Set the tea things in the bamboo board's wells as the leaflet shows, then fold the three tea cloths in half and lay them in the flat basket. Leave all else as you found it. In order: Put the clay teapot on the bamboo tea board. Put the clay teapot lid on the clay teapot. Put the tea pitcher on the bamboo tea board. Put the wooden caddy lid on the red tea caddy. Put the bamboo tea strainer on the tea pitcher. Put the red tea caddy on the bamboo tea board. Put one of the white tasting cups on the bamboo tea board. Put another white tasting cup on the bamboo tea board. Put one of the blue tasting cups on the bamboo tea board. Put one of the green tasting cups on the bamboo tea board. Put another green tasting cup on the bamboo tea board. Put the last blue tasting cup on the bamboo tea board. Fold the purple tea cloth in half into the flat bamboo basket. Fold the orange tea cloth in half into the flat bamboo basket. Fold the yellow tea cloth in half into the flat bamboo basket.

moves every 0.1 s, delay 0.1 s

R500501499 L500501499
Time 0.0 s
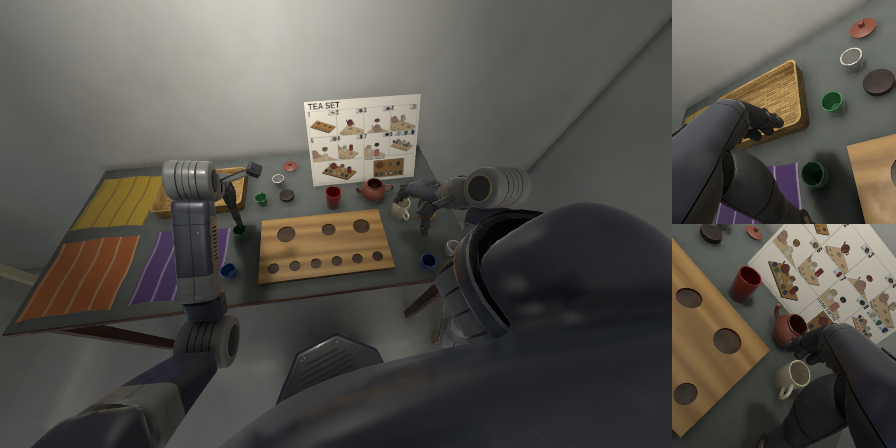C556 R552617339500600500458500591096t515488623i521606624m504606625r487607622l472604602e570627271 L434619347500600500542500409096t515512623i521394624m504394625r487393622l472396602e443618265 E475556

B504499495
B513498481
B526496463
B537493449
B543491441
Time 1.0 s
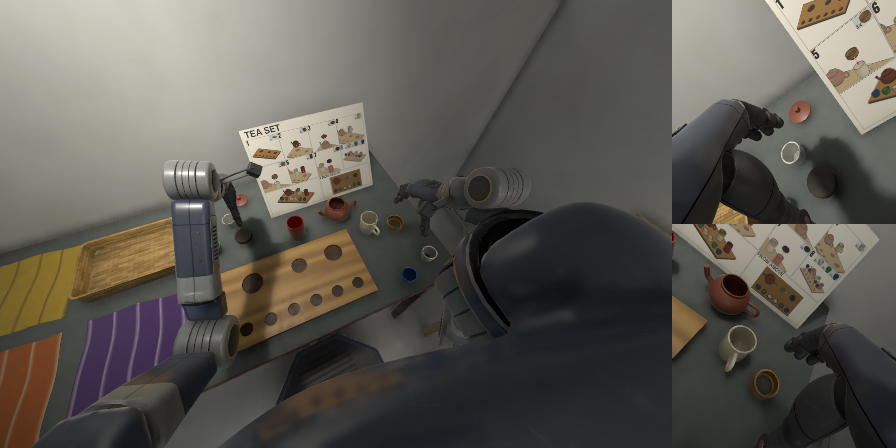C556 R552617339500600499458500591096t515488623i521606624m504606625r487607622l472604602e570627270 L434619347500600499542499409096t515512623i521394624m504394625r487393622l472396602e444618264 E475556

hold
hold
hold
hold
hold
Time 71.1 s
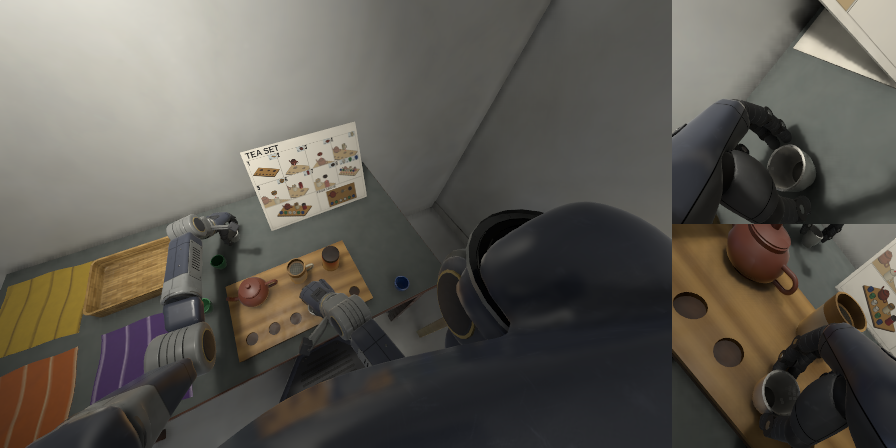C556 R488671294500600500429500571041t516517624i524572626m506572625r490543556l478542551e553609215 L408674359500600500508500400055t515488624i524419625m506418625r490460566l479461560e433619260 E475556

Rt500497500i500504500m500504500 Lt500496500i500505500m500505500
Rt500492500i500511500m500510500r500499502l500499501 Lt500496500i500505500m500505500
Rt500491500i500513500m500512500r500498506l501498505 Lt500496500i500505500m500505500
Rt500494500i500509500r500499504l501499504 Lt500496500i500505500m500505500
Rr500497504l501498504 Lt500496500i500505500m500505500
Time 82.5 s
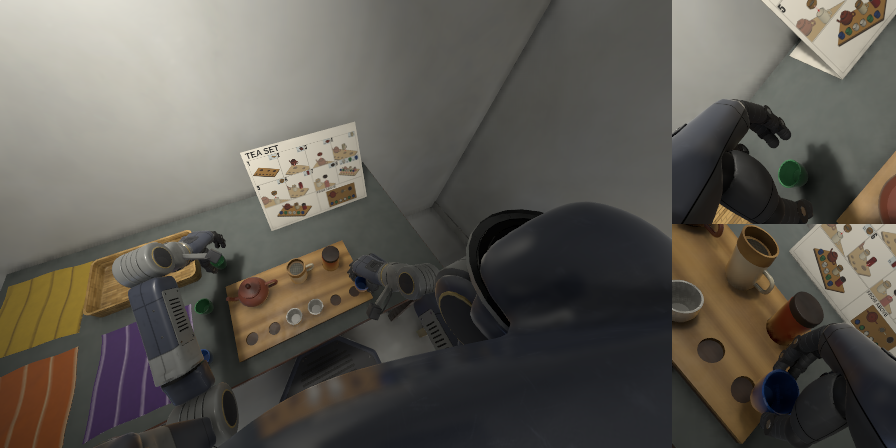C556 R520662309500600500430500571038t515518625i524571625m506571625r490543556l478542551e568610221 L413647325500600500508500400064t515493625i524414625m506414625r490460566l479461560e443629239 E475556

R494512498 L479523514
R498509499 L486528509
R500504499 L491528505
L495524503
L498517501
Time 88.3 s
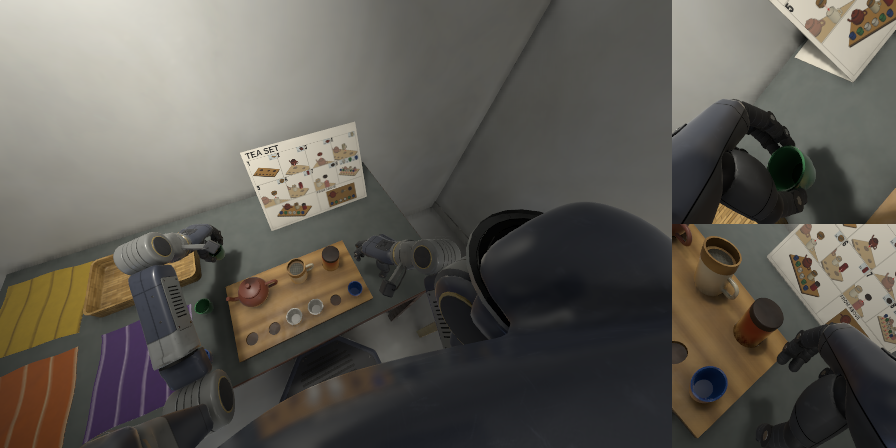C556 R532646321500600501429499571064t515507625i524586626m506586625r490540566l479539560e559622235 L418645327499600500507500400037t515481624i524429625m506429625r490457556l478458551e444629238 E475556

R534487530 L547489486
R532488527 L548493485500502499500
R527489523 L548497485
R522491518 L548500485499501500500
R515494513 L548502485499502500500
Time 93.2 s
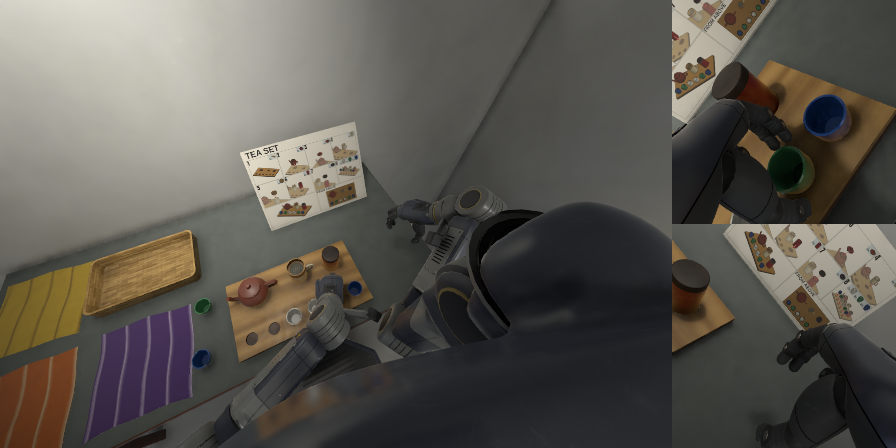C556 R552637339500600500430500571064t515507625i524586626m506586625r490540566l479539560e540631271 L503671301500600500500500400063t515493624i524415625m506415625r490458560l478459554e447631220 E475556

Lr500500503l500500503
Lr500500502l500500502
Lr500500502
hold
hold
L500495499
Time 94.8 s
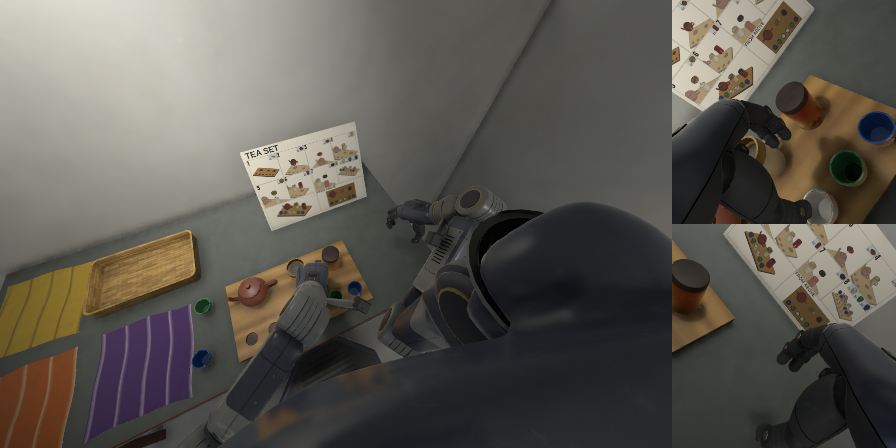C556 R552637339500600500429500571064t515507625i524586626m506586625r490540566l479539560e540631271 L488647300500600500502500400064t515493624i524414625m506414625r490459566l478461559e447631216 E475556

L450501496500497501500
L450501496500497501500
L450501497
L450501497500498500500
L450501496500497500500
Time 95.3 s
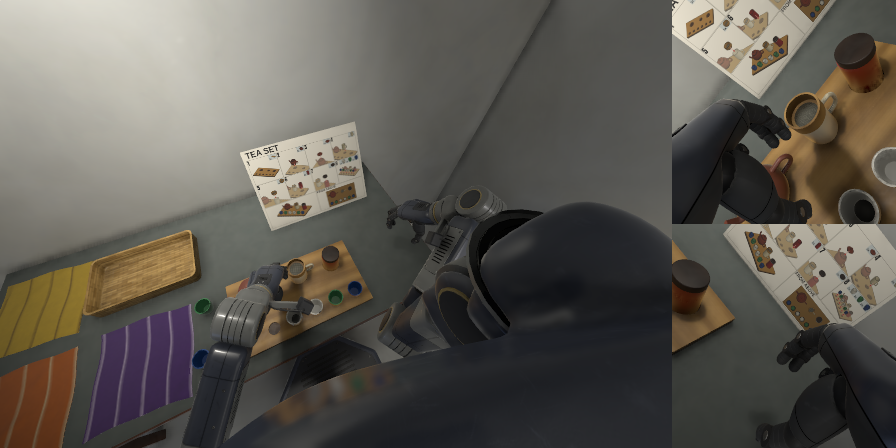C556 R552637339500600500429500571064t515507625i524586626m506586625r490540566l479539560e540631271 L461647298500600500507500400064t515493624i524414625m506414625r490459566l478461559e451628202 E475556

L451501496500497500500
L451500496500497501500
L450501496500497501500
L450501497500497500500
L450501497500498500500
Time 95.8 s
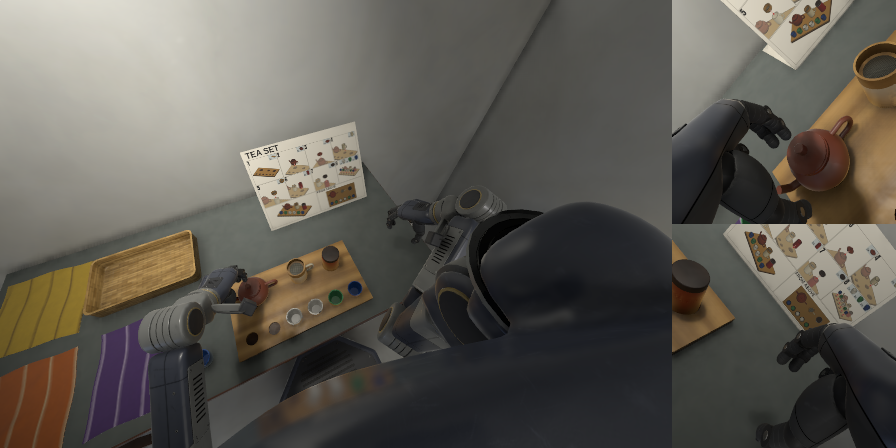C556 R552637339500600500430500571064t515507625i524586626m506586625r490540566l479539560e540631271 L434647297500600500513500401064t515493624i524414625m506414625r490459566l478461559e456628204 E475556

L451502496500498501500
L452503496500497501500
L454506496
L462514497500498500500
L472522499
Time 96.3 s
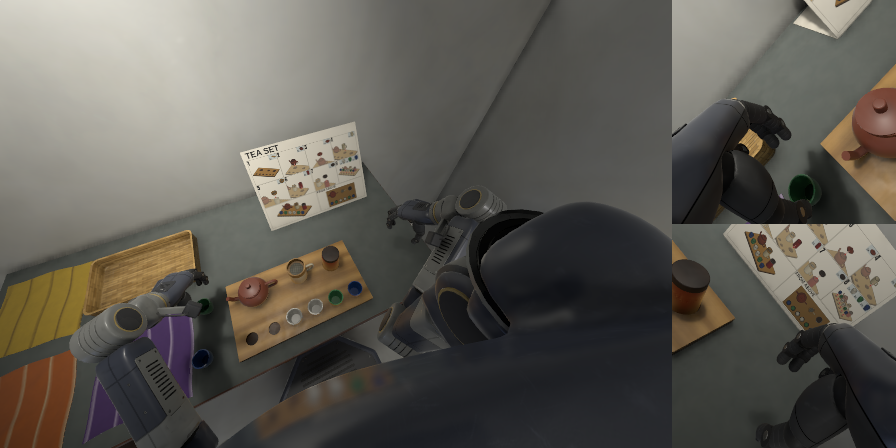C556 R552637339500600500430500571064t515507625i524586626m506586625r490540566l479539560e540631271 L409650295500600500516500401064t515493624i524414625m506414625r490459566l478461559e456630215 E475556

L481527499
L488528499
L494523499
L497515500
L499508500
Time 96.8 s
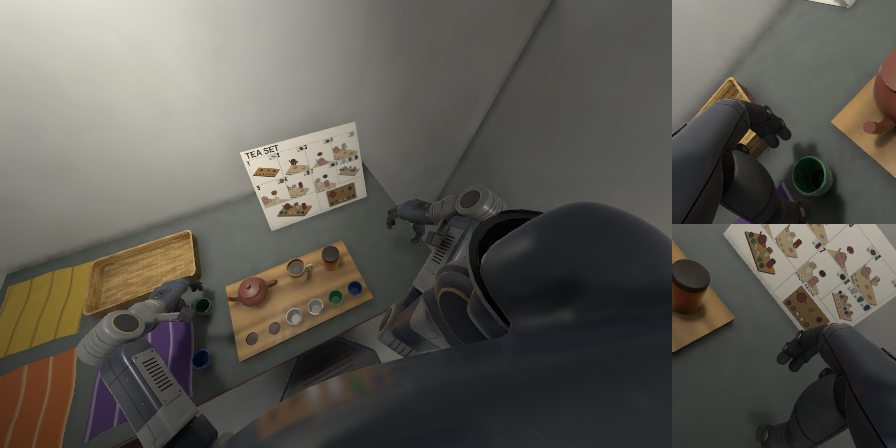C556 R552637339500600500430500571064t515507625i524586626m506586625r490540566l479539560e540631271 L402662295500600500517500401064t515493624i524414625m506414625r490459566l478461559e456630216 E475556

hold
hold
hold
L501506500
L501512500
L501515500
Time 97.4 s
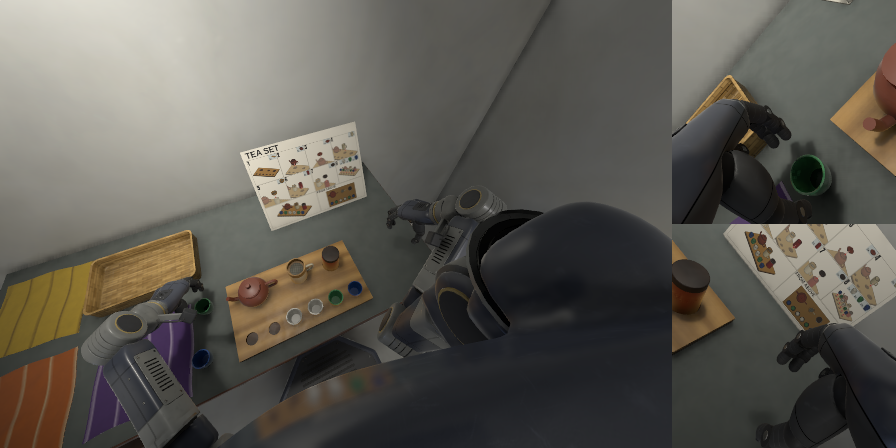C556 R552637339500600500430500571064t515507625i524586626m506586625r490540566l479539560e540631271 L402665295500600500517500401064t515493624i524414625m506414625r490459566l478461559e457630215 E475556

L501515500
L500515500
L500514500
L500512499
L500510499
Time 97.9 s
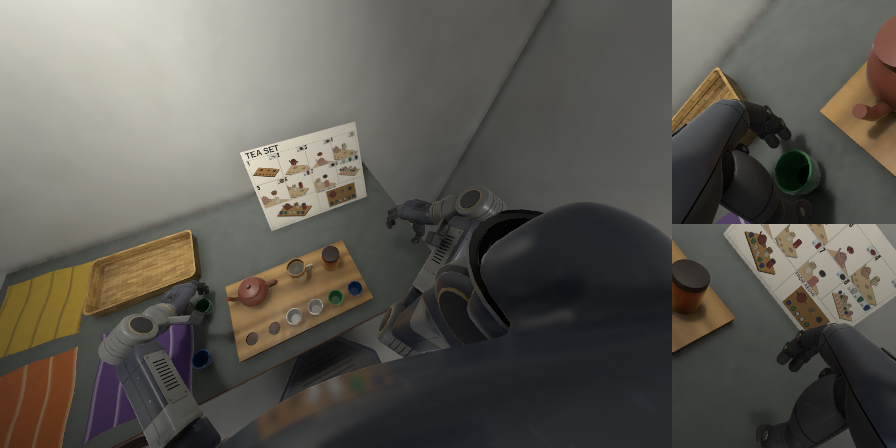C556 R552637339500600500430500571064t515507625i524586626m506586625r490540566l479539560e540631271 L403672295500600500517500401064t515493624i524414625m506414625r490459566l478461559e457630214 E475556

L500507499
hold
hold
Lt500496500i500505500m500504500
Lt500495500m500505500
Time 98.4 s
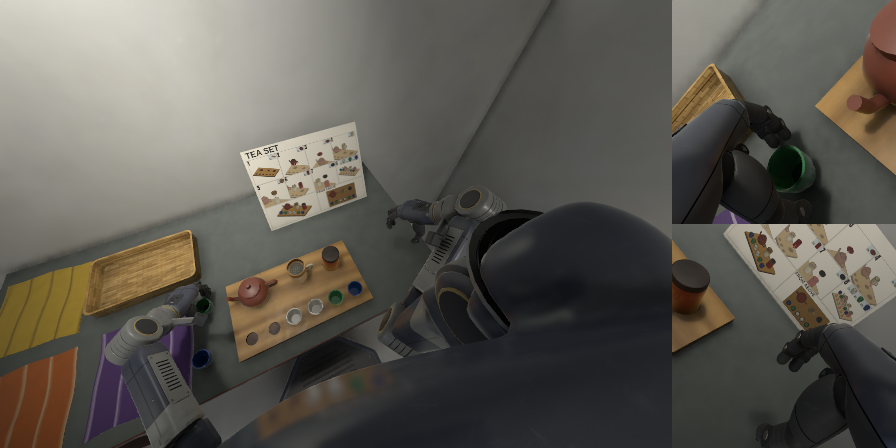C556 R552637339500600500430500571064t515507625i524586626m506586625r490540566l479539560e540631271 L402674295500600500517500401062t515492624i524415625m506415625r490459566l478461559e457630214 E475556

Lt500495500i500505500m500505500
Lt500496500i500505500m500505500
Lt500496500i500505500m500505500
Lt500496500i500505500m500505500
Lt500496500i500505500m500505500
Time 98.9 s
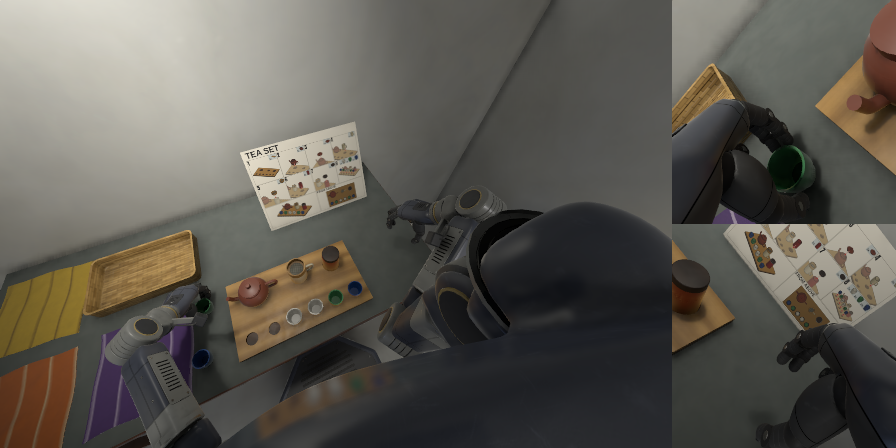C556 R552637339500600500430500571064t515507625i524586626m506586625r490540566l479539560e540631271 L402674295500600500517500401047t515485624i524424625m506423625r490459566l478461559e457630214 E475556

Lt500496500i500505500m500505500
Lt500496500i500505500m501505500
Lt500496500i500505500m501505500
Lt500498500i499501500m500501500
Lt501492499i499503499m500503499r500500499l501500499
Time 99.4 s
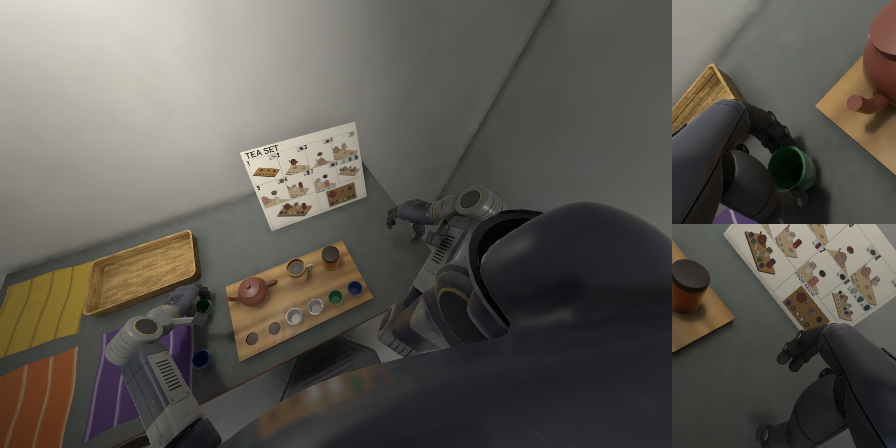C556 R552637339500600500429500571064t515507625i524586626m506586625r490540566l479539560e540631271 L402674295500600500517500401040t515483625i524429626m507428626r490459566l478461559e457630214 E475556

Lt501486498i499505499m499505498r500500497l501500497
Lt501484497i499507498m500506497
Lt501484497i499508499m500508498r500500497
Lm500508498r500500497l500500498
Ll500500498
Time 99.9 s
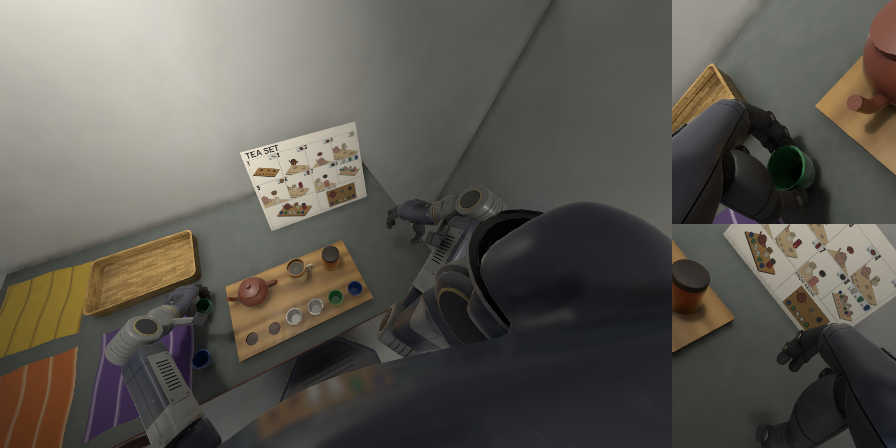C556 R552637339500600500429500571064t515507625i524586626m506586625r490540566l479539560e540631271 L402674295500600500517500401038t515481624i524428626m506428625r490459562l479460556e457630214 E475556

Lr500500497l500499498
hold
L500499500r500499497l500499498
L500495499
L500488499
L500480499r500499498l500499498
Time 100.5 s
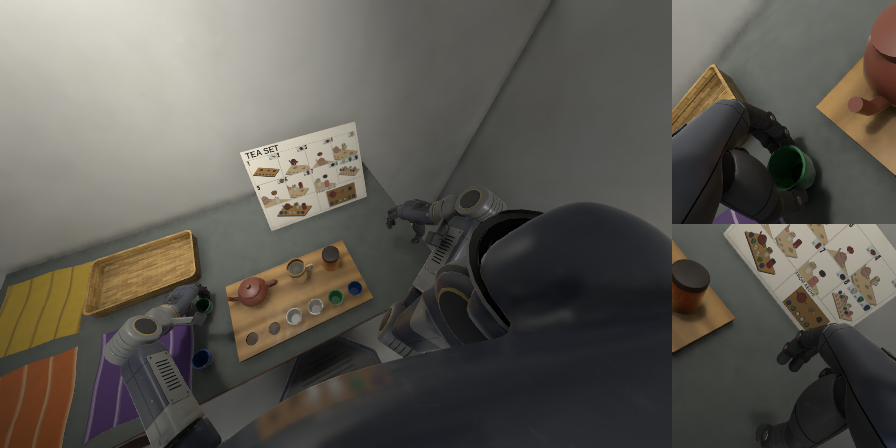C556 R552637339500600500430500571064t515507625i524586626m506586625r490540566l479539560e540631271 L403673295500600500517500401038t515481624i524429626m506428625r490459558l478459553e457630214 E475556

L501473498
L504470494
L509472488
L517482477
L525492468
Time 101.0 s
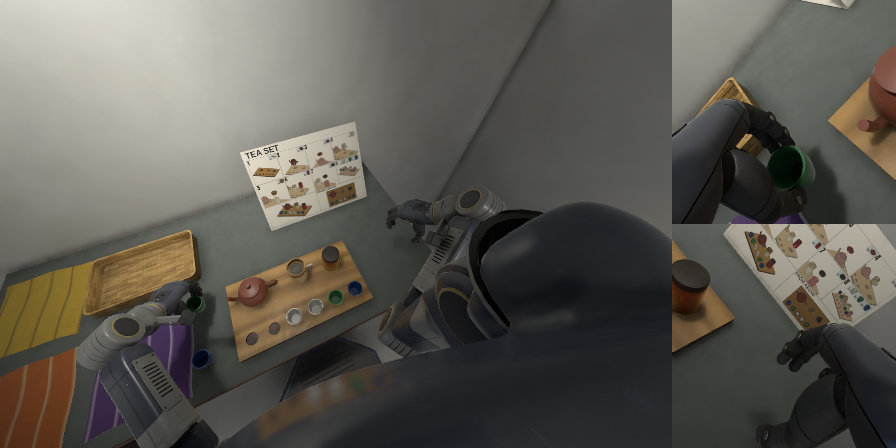C556 R552637339500600500430500571064t515507625i524586626m506586625r490540566l479539560e540631271 L405658291499600501517501401038t515481624i524429626m506428625r490458556l478458551e459629210 E475556

L530497463
L533499464
L538500470
L543501479499500499500
L546502492
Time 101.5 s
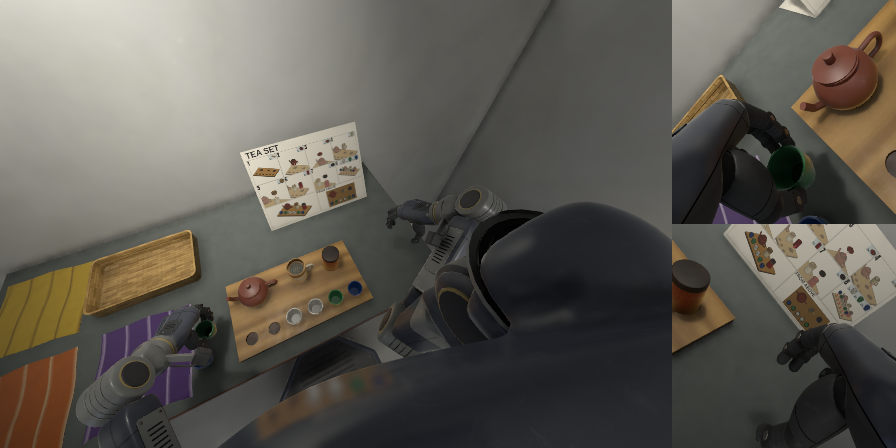C556 R552637339500600500429500571064t515507625i524586626m506586625r490540566l479539560e540631272 L424656274499600500517500401038t515481624i524429626m506428625r490458556l478458551e472617185 E475556

L547502503
L547502511
L546502514
L541504514
L534508511
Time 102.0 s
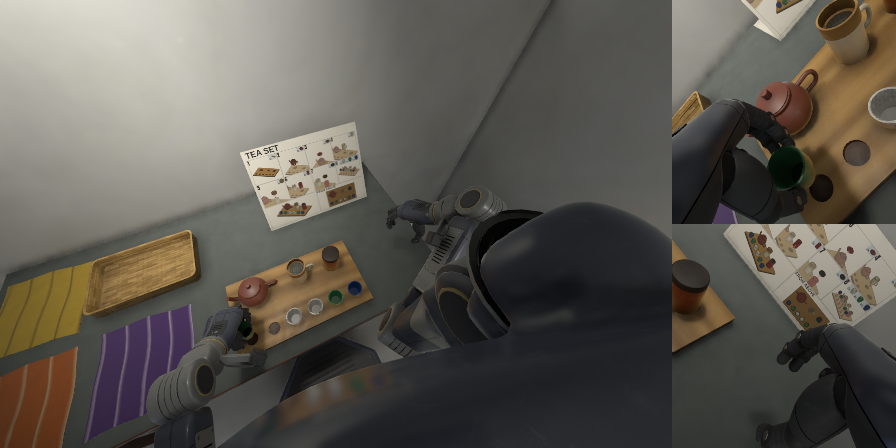C556 R552637339500600500430500571064t515507625i524586626m506586625r490540566l479539560e540631271 L449657277500600500517500401038t515481624i524429626m506428625r490458556l478458551e476610178 E475556

L523514508
L514519505
L506518502
L503514500
hold
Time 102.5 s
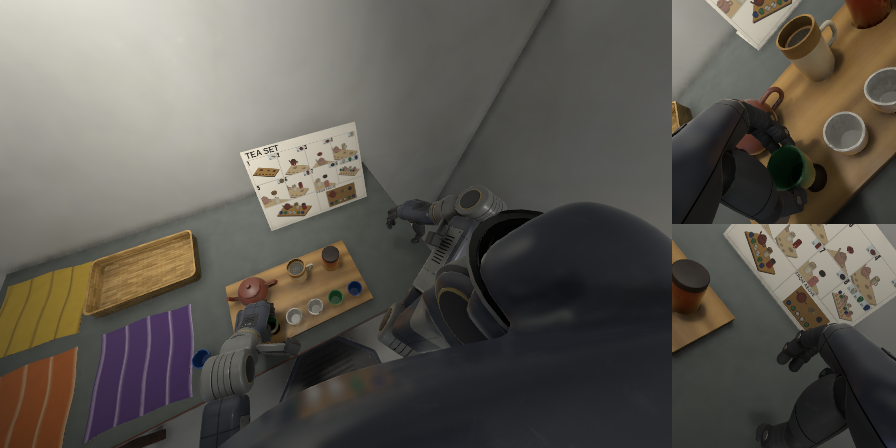C556 R552637339500600500430500571064t515507625i524586626m506586625r490540566l479539560e540631271 L458664281500600499517499401038t515481624i524429626m506428625r490458556l478458551e477610179 E475556

L500503500
hold
hold
L500504499
L500507499501500500500
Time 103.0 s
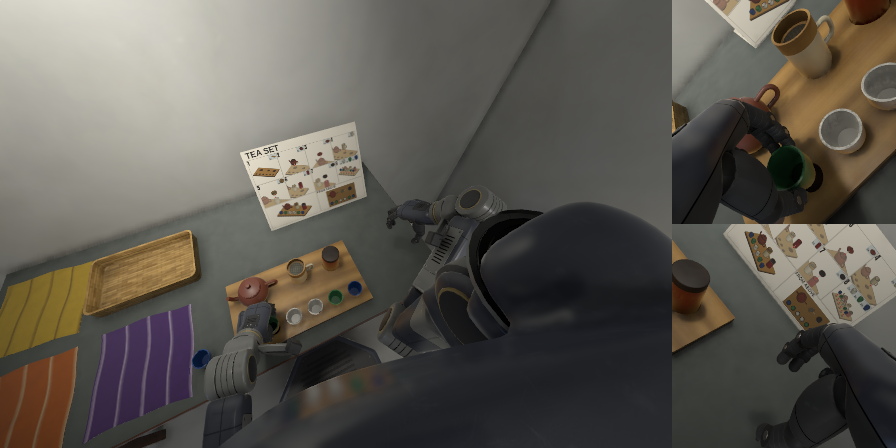C556 R552637339500600500430500571064t515507625i524586626m506586625r490540566l479539560e540631271 L458666281500600500517500401038t515481624i524429626m506428625r490458556l478458551e477611179 E475556

L500508499
L500508499
L499507500
L499506500
L500505499
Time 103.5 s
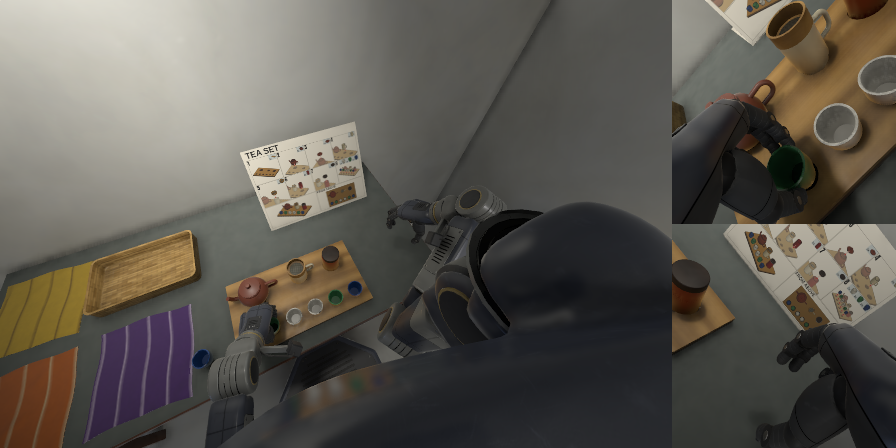C556 R552637339500600500430500571064t515507625i524586626m506586625r490540566l479539560e540631271 L458669281500600500517500401038t515481624i524429626m506428625r490458556l478458551e476611179 E475556

L500505499
L500505500
L500505500
hold
hold
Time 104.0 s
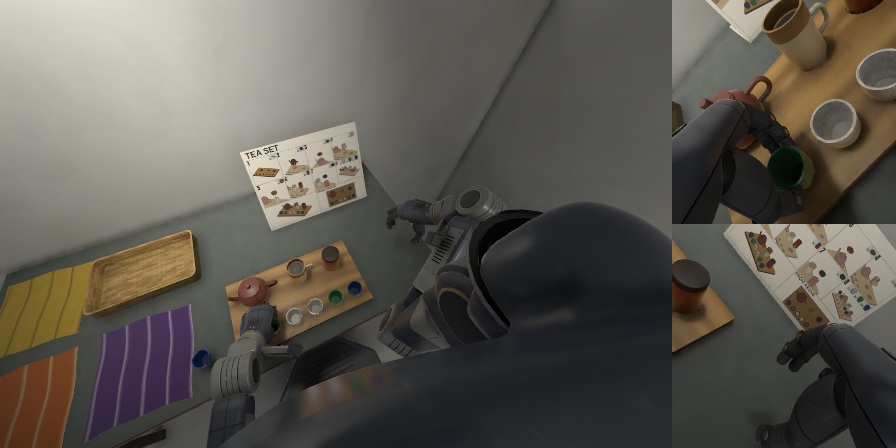C556 R552637339500600500430500571064t515507625i524586626m506586625r490540566l479539560e540631271 L458671281500600500517500401038t515481624i524429626m506429625r490458556l478458551e476611179 E475556

hold
Lt500492499i500504499m500504499
Lt499500500i500501500m500501500
Lt500502500i500498500m500498500
Lt500502500i500497500m500497500
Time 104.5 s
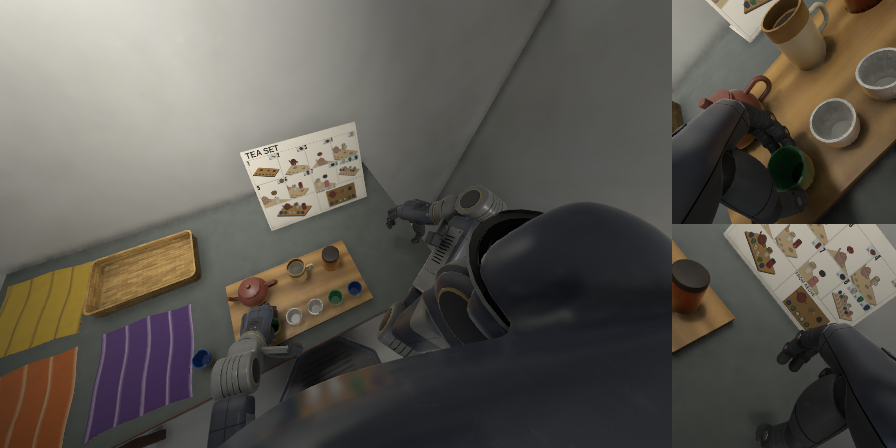C556 R552637339500600500429500571064t515507625i524586626m506586625r490540566l479539560e540631271 L458671280500600500517500401041t515484624i524427626m506427626r490458556l478458551e476611179 E475556

Lt500503500i500496500m500496500
Lt500507500i500491500m500492500r500501502l500501501
Lt500510500i500488500m500488500r500502506l501503503
Lt500507500r500500505l500501504
Lt500503500r500501503l500501503
Lr500500502l500499504
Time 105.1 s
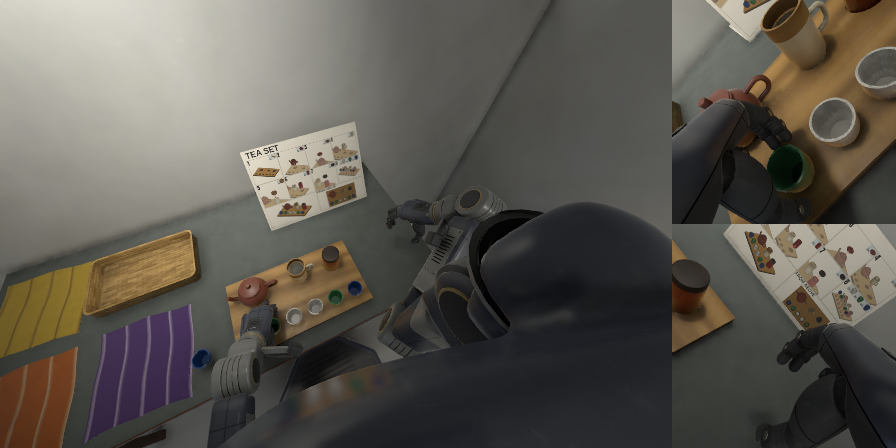C556 R552637339500600500429500571064t515507625i524586626m506586625r490540566l479539560e540631271 L458672280500600500517500401063t515493625i524414626m506414626r490459561l478460554e476611179 E475556

Ll501501504
Lr500500502l501501504
Lr500500502
hold
Lr500500502
L500498500
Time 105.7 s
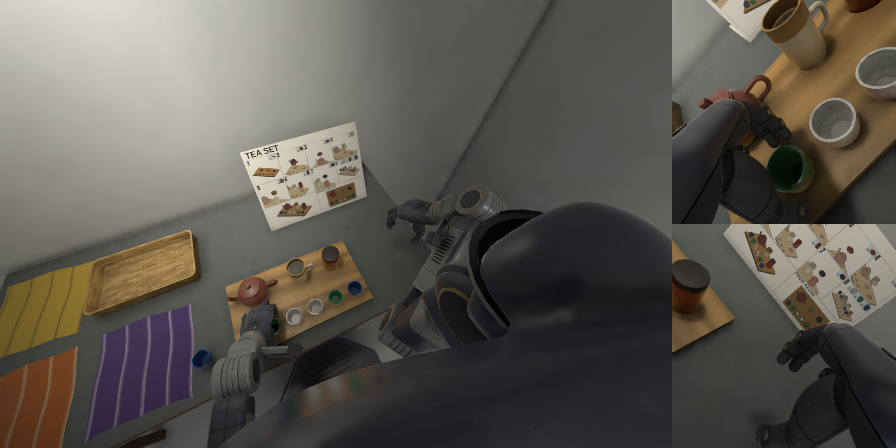C556 R552637339500600500430500571064t515507625i524586626m506586625r490540566l479539560e540631271 L458671280500600500517500401064t515493625i524414626m506414626r491460564l479461559e476611179 E475556

L500493500
L500486499
L500478499
L497475498
L491476496e502498499
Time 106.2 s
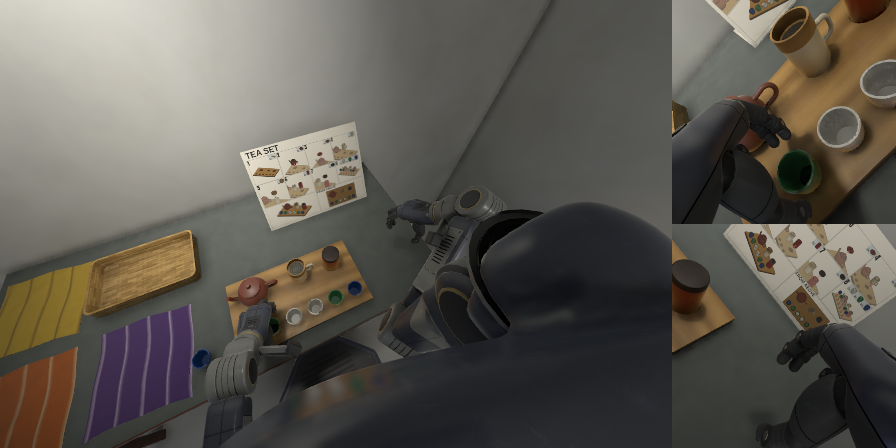C556 R552637339500600500429500571064t515507625i524586626m506586625r490540566l479539560e540631271 L458664280500600500517500401064t515493625i524414626m506414626r491460565l479461559e477610178 E475556

L481483491
L469492486
L462498483
L458500481
L456501481
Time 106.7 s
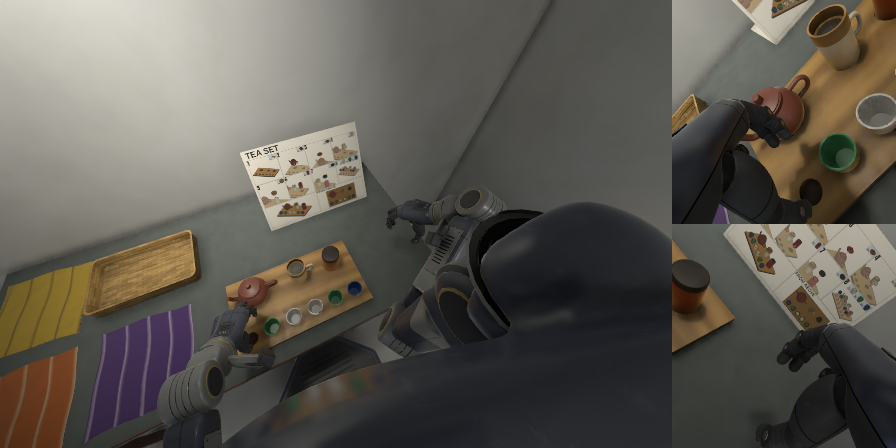C556 R552637339500600500429500571064t515507625i524586626m506586625r490540566l479539560e540631271 L443657274500600500517500401064t515493625i524414626m506414626r491460565l479461559e474609176 E475556

L456501480
L457501480
L458502481
L463505484
L472512488
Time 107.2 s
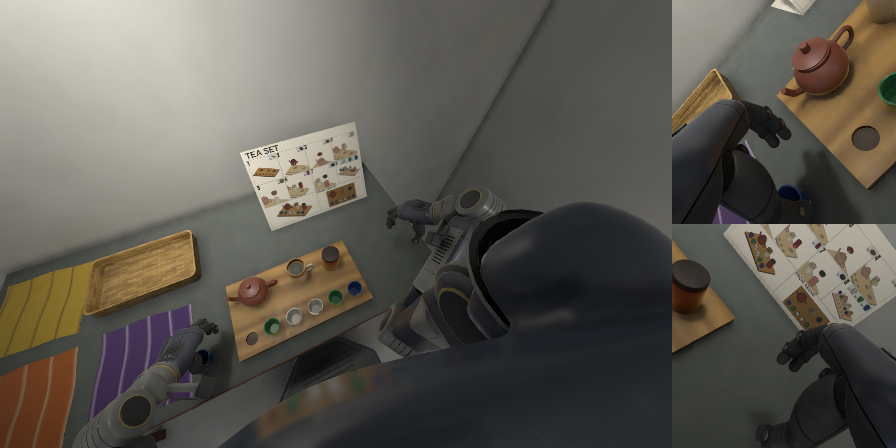C556 R552637339500600500429500571064t515507625i524586626m506586625r490540566l479539560e540631271 L422657264500600501517501401064t515493625i524414626m506414626r491460565l479461559e470611177 E475556

L483515492
L492514495
L497510498
hold
hold
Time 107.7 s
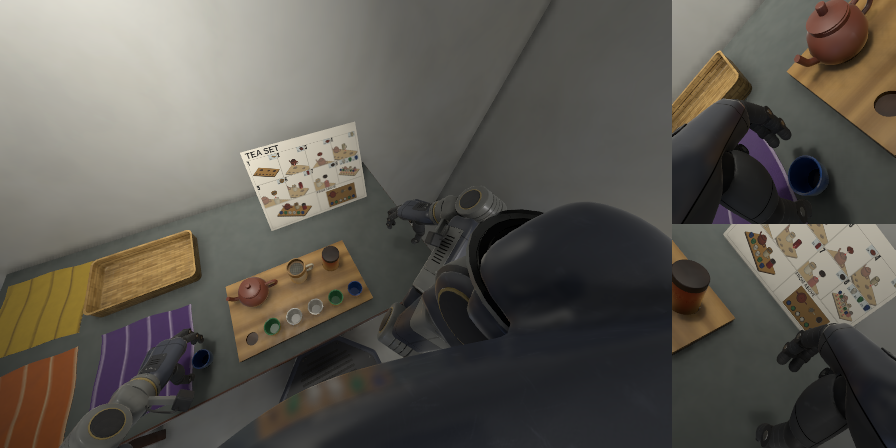C556 R552637339500600500430500571064t515507625i524586626m506586625r490540566l479539560e540631271 L413663261500600500517500401064t515493625i524414626m506414626r491460565l479461559e468614179 E475556

hold
L500506500500500501500
L499512500
L498515500
L499516501
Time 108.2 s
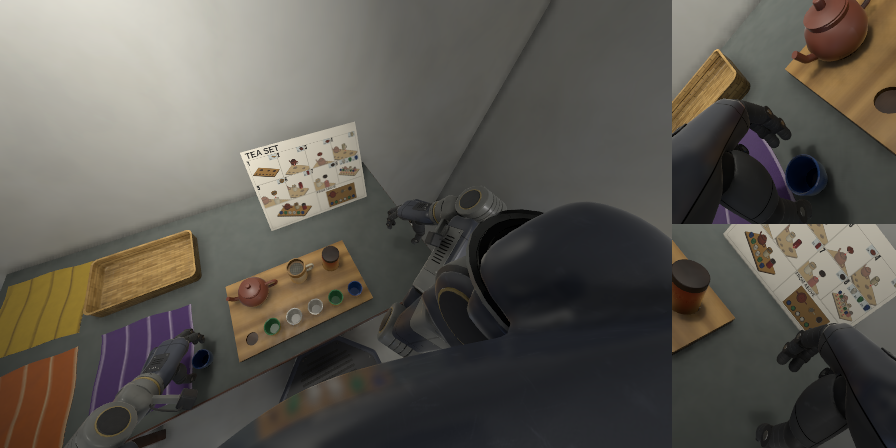C556 R552637339500600500430500571064t515507625i524586626m506586625r490540566l479539560e540631271 L413666261499600500517500401064t515493625i524414626m506414626r491460565l479461559e468614179 E475556

L500516501
L500514500
L500512499
L500510499
L500506500
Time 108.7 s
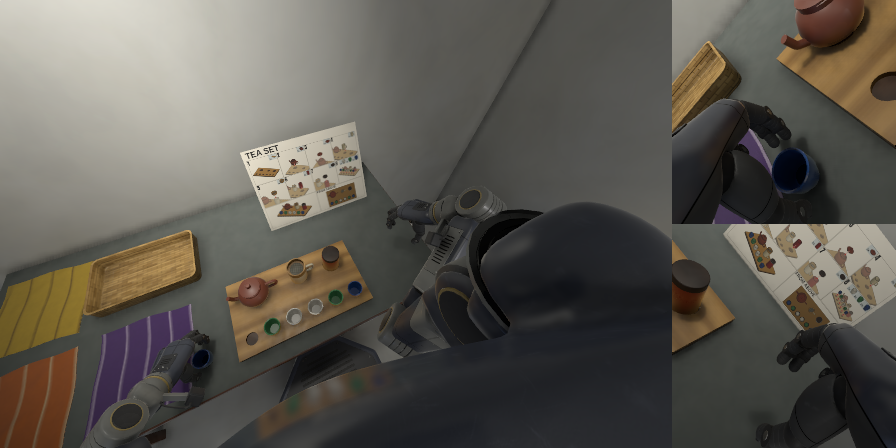C556 R552637339500600500430500571064t515507625i524586626m506586625r490540566l479539560e540631271 L413674261499600500517500401064t515493625i524414626m506414626r491460565l479461559e467614179 E475556

L500503500
hold
Lt500496500i500503500m500504500
Li500504500m500505500
Lt500496500m500505500
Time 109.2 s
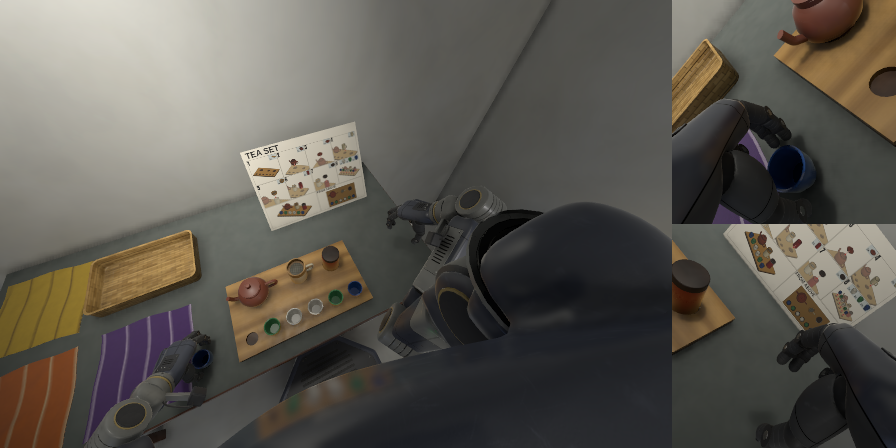C556 R552637339500600500430500571064t515507625i524586626m506586625r490540566l479539560e540631271 L413674261499600500517500401059t515490625i524416626m506417626r491460565l479461559e467614179 E475556

Lt500496500i500504500m500505500
Lt500496500i500505500m500505500
Lt500496500m500506500
Lt500496500i500506500m500506500
Lt500496500i500506500m500506500
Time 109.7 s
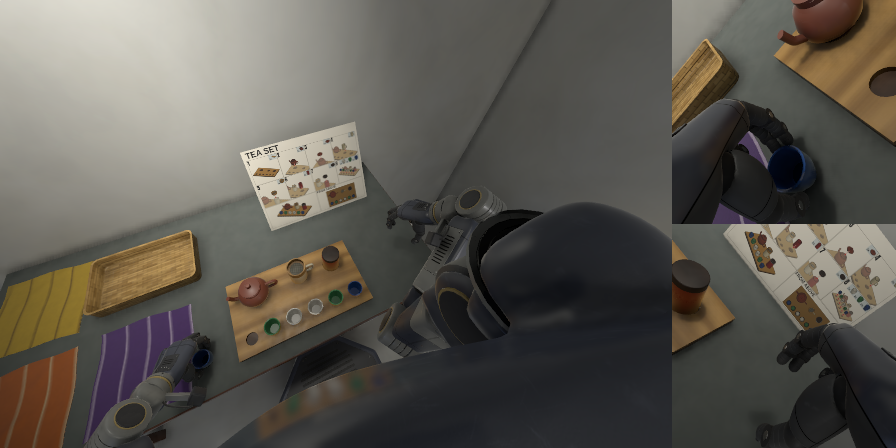C556 R552637339500600500429500571064t515507625i524586626m506586625r490540566l479539560e540631271 L413674261499600500517500401046t515485625i524423626m506425626r491460565l479461559e467614179 E475556

Lt500496500i500506500m500506500
Lt500496500i500507500m500506500
Lt500501500i500507500m500501500
Lt500499499i500502499m500502499
Lt500492499i499503499m500504498l500500499
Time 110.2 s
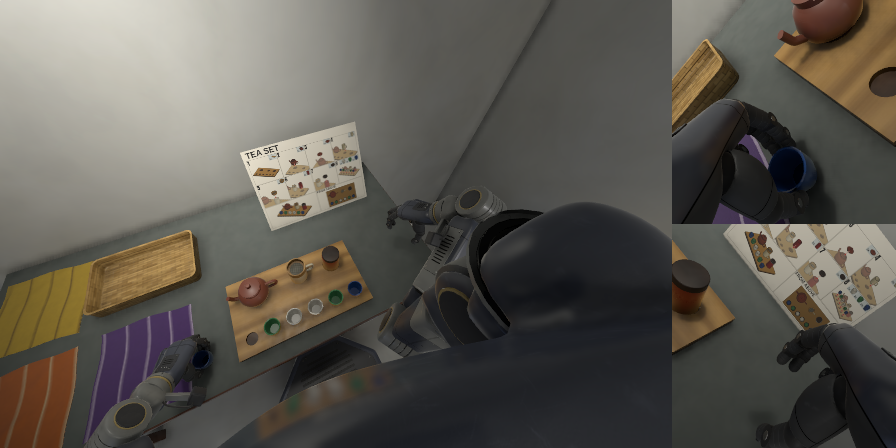C556 R552637339500600500430500571064t515507625i524586626m506586625r490540566l479539560e540631271 L413674261499600500517500401040t515485625i524430626m506429626r491460565l479461559e467614179 E475556

Lt501486498i499504499m500506498r499500497l500500497
Ll501500497
Li499505499r500500497
Li499506499r500500497l501499497
Lm500506498
hold
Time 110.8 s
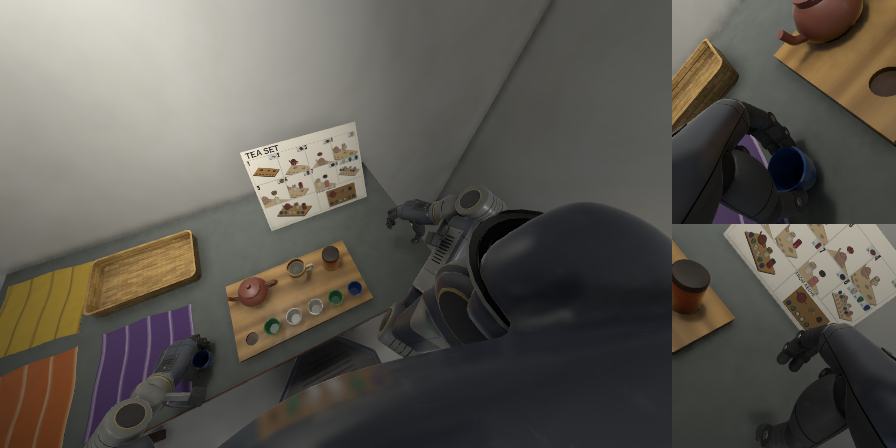C556 R552637339500600500430500571064t515507625i524586626m506586625r490540566l479539560e540631271 L413674261499600500517500401038t515483624i524430626m506430625r490460561l479461555e467614179 E475556

L500500500t501487498r500499497l500500498
L500495500l500500498
L500488500r500499497
L500480499i499507498m500507498l500499499
L502474500t501486498r500499498l500499499
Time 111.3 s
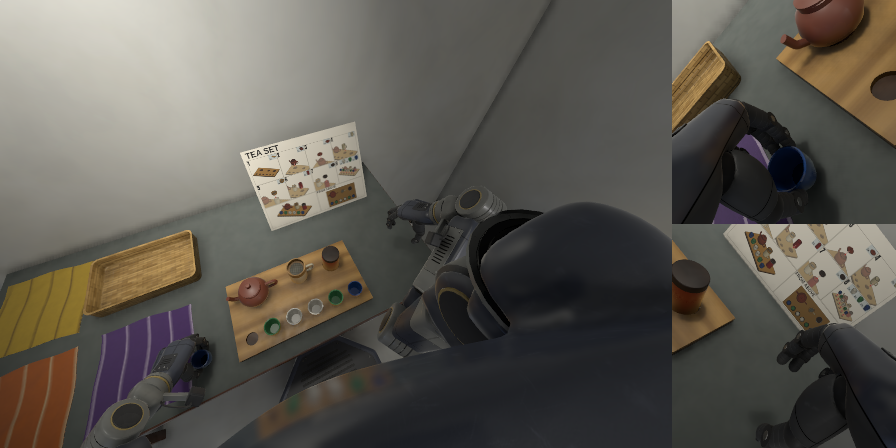C556 R552637339500600500430500571064t515507625i524586626m506586625r490540566l479539560e540631271 L413670261499600500517501401038t515482624i524430626m506430625r490459558l479460552e467614179 E475556

L509475503
L517480507r499499499l500499499
L525489511
L531497513
L533501514
